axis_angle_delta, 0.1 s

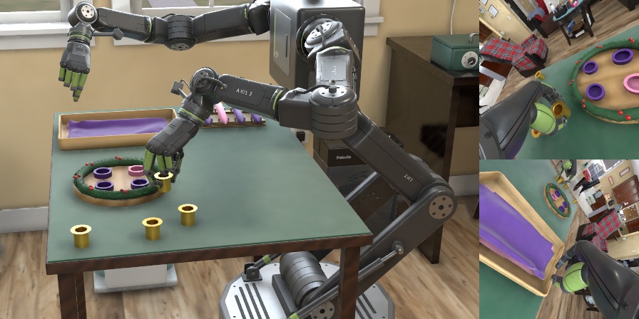R 622 -177 101, 25 1 -97, -1 100 0, 5, tips 15 32 124, 16 61 125, 6 44 74, -10 40 66, -22 39 60. L 441 341 61, 1 0 -100, -91 -41 -1, 20, tips 15 -31 123, 24 -66 125, 6 -65 124, -10 -40 59, -21 -39 54. Base. Camera 594 1853 720, -19 -91 -38, -98 20 1

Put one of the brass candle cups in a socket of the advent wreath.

right position: 0.0 0.0 0.0; rotation: 0.90 0.43 -0.03 0.1; gripper: 0.5; thumb: 0.1 0.1 0.0; index: 0.0 0.1 0.0; middle: 0.0 0.0 0.0; ring: 0.0 0.0 0.0; little: 0.0 0.0 0.0
left position: 2.1 -2.3 1.9; rotation: 0.99 -0.11 -0.03 0.9; gripper: 0.5; thumb: 0.3 -2.5 -1.1; index: -0.3 1.4 -0.4; middle: 0.0 1.3 -0.5; ring: 0.0 -0.1 -0.2; little: 0.0 0.0 -0.1
base: 0.0 0.0 0.0
